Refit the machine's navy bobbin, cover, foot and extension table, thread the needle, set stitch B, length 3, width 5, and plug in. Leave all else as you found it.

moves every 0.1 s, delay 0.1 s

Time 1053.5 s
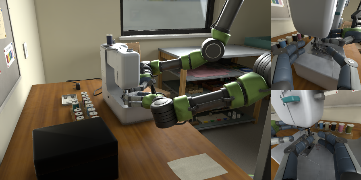C520 R490586478437516424423500564011t500485645i512513646m488513647e591547512 L497585456433510573574503567056t500537645i512464646m488464646e599544399

R497499498 L508499494500490505500i500503500m500503500
R497499498 L508500494500490505500t500498500i500502500m500502500
R497499498501499500500 L508500494500490504500t500495500i500505500m500505500
Lt500499500i500501500m500501500
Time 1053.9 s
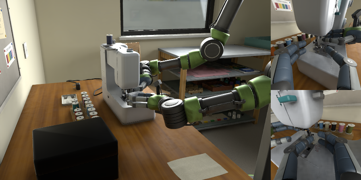C520 R489586478437517424423500564011t500485645i512513646m488513647e590547512 L499586454425507565566507575051t500534645i512466646m488466646e608548399

L504499497500496502500t500496500i500503500m500503500
R501499499500500500500 Lt500500501i500501500m500501500
R501499499 Lt500497500i500503500m500503500
Lt500501500i500501500m500501500
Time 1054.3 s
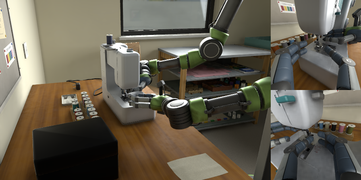C520 R489586477438517424422500563011t500485645i512513646m488513647e589547513 L499586454421506562562509578045t500531646i512469647m488469647e612549399

hold
Li500499500m500499500
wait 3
R502499500501500499500
hold
hold
R501499500
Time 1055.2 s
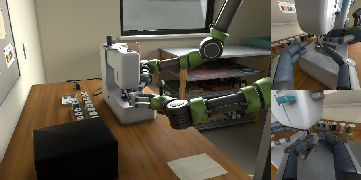C520 R489586477438518424423500563011t500485645i512513646m488513647e589547512 L500586454422506562562509578046t500532645i512469647m488469647e613549399

hold
hold
R501499500
R502499501501500500500
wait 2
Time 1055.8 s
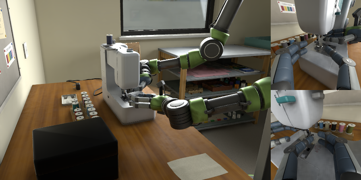C520 R489586477438518424423500563011t500485645i512513646m488513647e590547512 L500586454422506562562509578046t500532645i512469647m488469647e613549399

R501499500
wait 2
R501499500501500499500
R502499500
hold
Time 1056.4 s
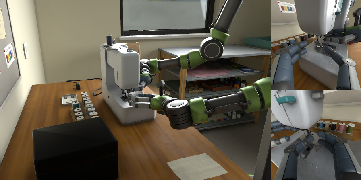C520 R489586478438520424423500563011t500485645i512513646m488513647e590547512 L500586454422506562562509578046t500532645i512469647m488469647e613549399

hold
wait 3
R501498500501500499500
hold
R502498500
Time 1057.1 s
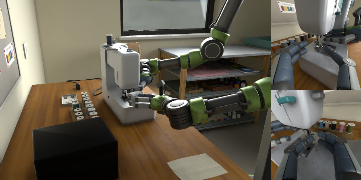C520 R489586478438520424423500563011t500485645i512513646m488513647e590547512 L500586454422506562562509578046t500532645i512469647m488469647e613549399

R502499500
hold
hold
hold
R501499500501500499500
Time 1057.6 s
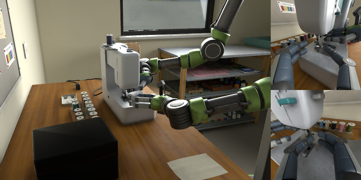C520 R490586478438522424422500563011t500485645i512513646m488513647e591547512 L500586454422506562562509578046t500532645i512469647m488469647e613549399

R502499500
hold
hold
R501499500
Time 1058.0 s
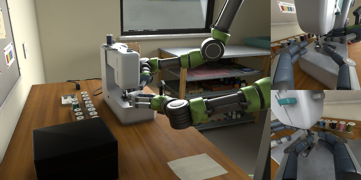C520 R490586478439523424422500563011t500485645i512513646m488513647e591547512 L500586454422506562562509578046t500532645i512469647m488469647e613549399

hold
hold
L500499501500499500500
L500499501499498500500
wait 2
L501499500500499500500
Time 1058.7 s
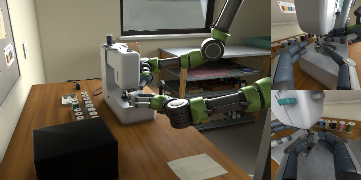C520 R490586478439523424422500563011t500485645i512513646m488513647e591547512 L499586454421506561561509579046t500532645i512469647m488469647e613549399

hold
hold
hold
L500500501
L500500501500499499500
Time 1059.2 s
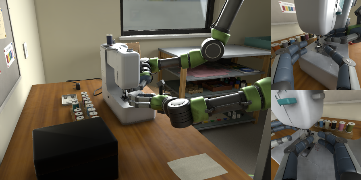C520 R490586478439523424422500563011t500485645i512513646m488513647e591547512 L499586454420506560560509579046t500532645i512469647m488469647e613549399

hold
L500499501
hold
hold
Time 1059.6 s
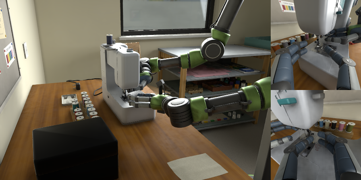C520 R490586478439523424422500563011t500485645i512513646m488513647e591547512 L499586454420507559560508580046t500532645i512469647m488469647e614549399

hold
L501499500500498500500
L500499501
L501499501500498500500
hold
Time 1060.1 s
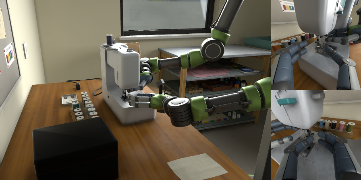C520 R490586478439523424422500563011t500485645i512513646m488513647e591547512 L499586455419507558559508581046t500532645i512469647m488469647e614549399

hold
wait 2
L500499500499499499500
L499499501499498499500
L500499501499498499500
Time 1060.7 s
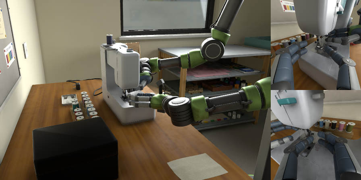C520 R490586478439523424422500563011t500485645i512513646m488513647e591547512 L499586455418507557558508581046t500532645i512469647m488469647e614549399

hold
hold
hold
hold
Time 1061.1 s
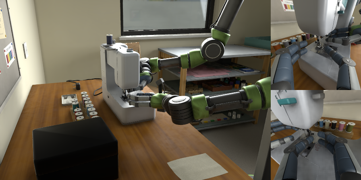C520 R490586478439523424422500563011t500485645i512513646m488513647e591547512 L498586455417509556556509582046t500532645i512469647m488469647e615549399

L500499501500499500500
hold
L500499501
L500499500500499500500
hold
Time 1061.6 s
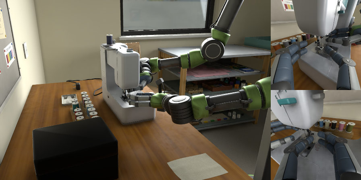C520 R490586478439523424422500563011t500485645i512513646m488513647e591547512 L498586455417509555556509583046t500532645i512469647m488469647e615549399

hold
L501500500
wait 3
R504499500501504499500 L502499498500501500500
R507499501503508498500 L502499496500502500500
R511499501503512497500 L503499495501503500500
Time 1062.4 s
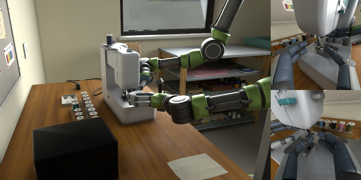C520 R490586478438523425423500564011t500485645i512513646m488513647e591547512 L498586455417509555555509583046t500532645i512469647m488469647e615549399

R512498501504513497500 L503499495501504501500
R512498501504514497500 L503499495501504501500
R511498501504514497500 L503499495500504501500
R510499499503516497500 L502499494500504501500
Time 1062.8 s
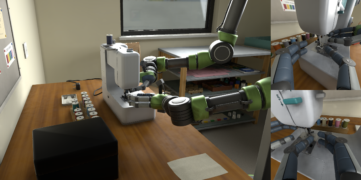C520 R493586479430528435432500573011t500485645i512513646m488513647e602550509 L499586454419508558558508581046t500532645i512469647m488469647e614549399

R510499497503517496500 L503499495500504501500
R510499495502519496500 L502499496
R510498494502519496500
R510498494502519496500
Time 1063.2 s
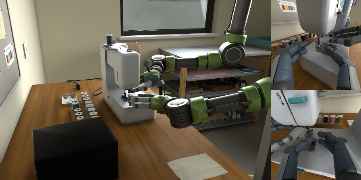C520 R495586478421534449446500584011t500485645i512513646m488513647e613551507 L499586453421507561561509578046t500532645i512469647m488469647e613549399

R509498494502518496500
R507498496502514497500
L501500500
hold
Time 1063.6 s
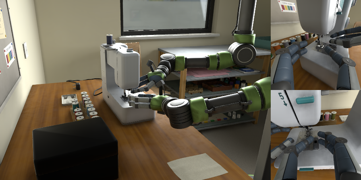C520 R497586477415538464461500592011t500485645i512513646m488513647e624551505 L499586452421507561562509578046t500532645i512469647m488469647e613549398

hold
hold
hold
R502499499500501500500
R502499499500502500500
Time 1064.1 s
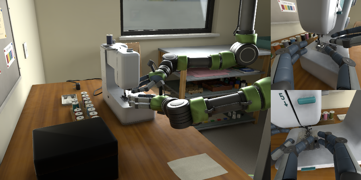C520 R498586477413539469466500594011t500485645i512513646m488513647e626551505 L499586452421507561562509578046t500532645i512469647m488469647e613549399

R502499499500503500500
R502499499500502500500
hold
hold
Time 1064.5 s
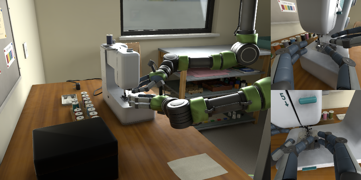C520 R498586477413539471468500595011t500485645i512513646m488513647e627551505 L499586452421507561562509578046t500532645i512469647m488469647e613549399

hold
R501499499500501500500
R501499499500503499500
hold
hold
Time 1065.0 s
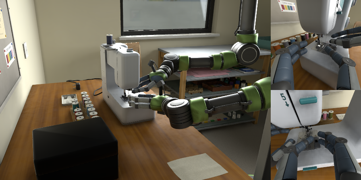C520 R498585477413540472469500595011t500485645i512513646m488513647e627551506 L499586452421507561562509578046t500532645i512469647m488469647e613549399

hold
hold
hold
R502500499500502500500
R502500499500503500500
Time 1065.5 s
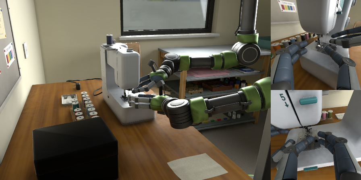C520 R498585476412540473471500596011t500485645i512513646m488513647e628551506 L499586452421507561562509578046t500532645i512469647m488469647e613549399

hold
R502499499
hold
hold
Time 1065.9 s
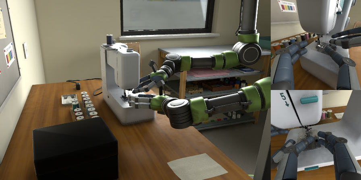C520 R499586476412540476473500596011t500485645i512513646m488513647e629551506 L499586452421507561562509578046t500532645i512469647m488469647e613549399

hold
R501499500501501500500
R502499499501503500500
hold
hold
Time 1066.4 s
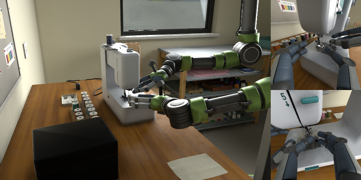C520 R499586476412540477475500597011t500485645i512513646m488513647e629551506 L499586452421507561562509578046t500532645i512469647m488469647e613549399

hold
hold
hold
R498500502499495501500
R496500505498489503500
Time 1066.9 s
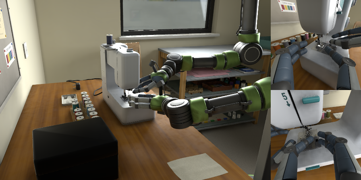C520 R499586476411541478476499597011t500485645i512513646m488513647e630550506 L499586452421507561562509578046t500532645i512469647m488469647e613549399

R493500507497485504500
R492500508497483505500 L501499500501500499500t500503500i500497500m500497500
R492500508497483505500 L500498504502500497500
R492500508497482505500 L500496508504500494500t500504500i500496500m500496500
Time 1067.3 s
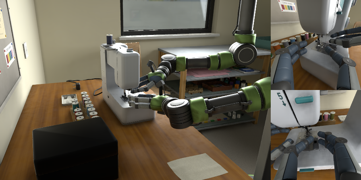C520 R497586478414536464462501592011t500485645i512513646m488513647e624551505 L499586452421508561562508578049t500534645i512468647m488468647e613549399

R493500508498482505500 L500495511506499492500t500504500i500496500m500496500
R492499508497482505500 L500495513507499490500t500504500i500496500m500496500
R492499506497484505500 L500495513507499490500t500504500i500495500m500495500
R491500503496485505500 L500495513507499490500t500504500
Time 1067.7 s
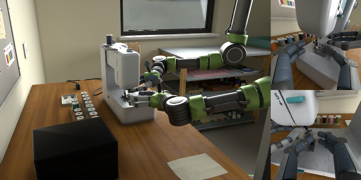C520 R494586480421530447445501583011t500485645i512513646m488513647e613551507 L499585456422511561561498579058t500538645i512463646m488463647e613549399

R491500501495486505500 L499494513507499490500t500505500i500495500m500495500
R490500500495487506500 L499494513508499490500
R490500500495487506500 L498493513508498490500t500504500i500495500m500495500
R491500500495488505500 L497493512507498490500t500503500m500496500
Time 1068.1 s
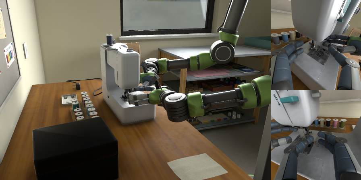C520 R491586480428523434433501574011t500485645i512513646m488513647e602550510 L499583460422515561560485579067t500543645i512459647m488459647e612549400

R493499500497491504500 L496493512507498490500t500504500i500495500m500495500
L495493512507498490500t500504500
L495493512507498490500t500504500i500496500m500496500
R501499499 L496493512507498490500t500504500i500497500m500497500
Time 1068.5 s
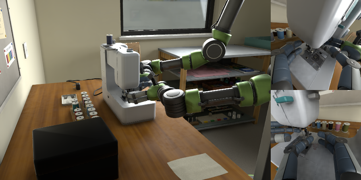C520 R489586480434517427426500567011t500485645i512513646m488513647e593548512 L497582464423519561555473579077t500547645i512454647m488454647e611548401

R501499499500500500500 L496493512507497490500t500504500i500496500m500496500
L496493511507497490500i500497500
L497494509505498493500
hold
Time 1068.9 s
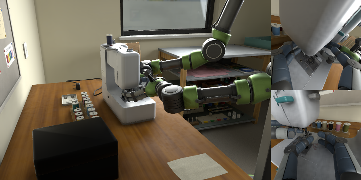C520 R489586480434517427426500567011t500485645i512513646m488513647e592548512 L495580467423523560549461578086t500551645i512447646m488450647e610548402

L500498502
Li500503501
Li500504501
Li500505501
hold
Li500505500
Li500506500
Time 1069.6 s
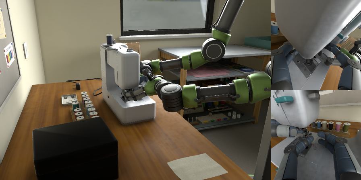C520 R489586480434517427426500567011t500485645i512513646m488513647e592548512 L495580468424524560548459578086t500552645i512447647m488450647e610548403

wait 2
L501499500501501499500i500505500
L500499500502501498500
L500499500503502497500i500505500
L500499501503502497500
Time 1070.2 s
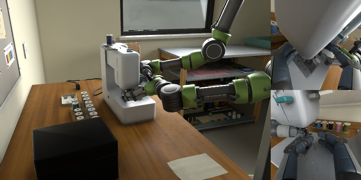C520 R489586480434517427426500567011t500485645i512513646m488513647e592548512 L495580468424524561548458577086t500552645i512449646m488450647e609548403

hold
L501499502
L501499503501500500500
L500499504i500502501
